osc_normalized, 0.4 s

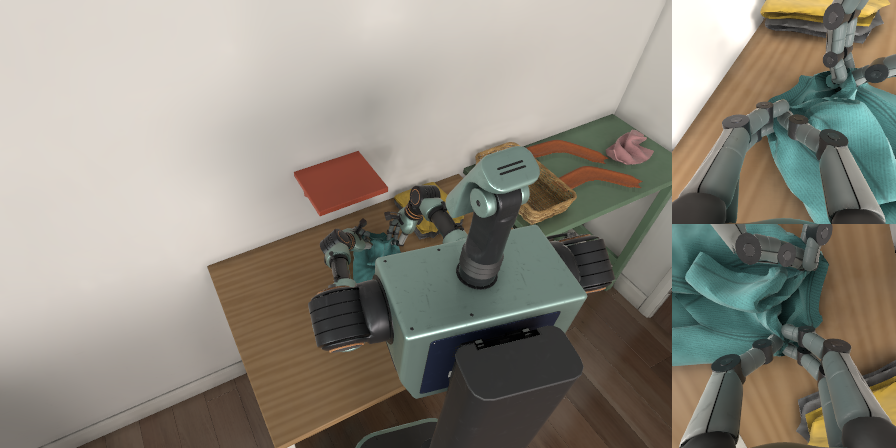R 630 -72 45, 18 32 -93, 98 -13 14, 0, tips 0 -9 145, 12 5 146, -12 4 147. L 663 16 41, 53 -56 -64, -82 -53 -22, 0, tips 0 2 144, 12 -2 147, -12 -13 145. Base. Camera -384 332 1297, 66 -14 -74, -23 -97 -3

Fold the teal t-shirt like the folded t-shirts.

[-0.084, -0.016, 0.199, 0.136, -0.069, 0.061, 1.00, 0.000, 0.000, 0.000, 0.000, 0.000, 0.000, 0.000, 0.000, 0.000, -0.097, 0.058, 0.195, -0.078, -0.165, -0.035, 1.00, 0.000, 0.000, 0.000, 0.000, 0.000, 0.000, 0.000, 0.000, 0.000, 0.000, 0.000, 0.000]
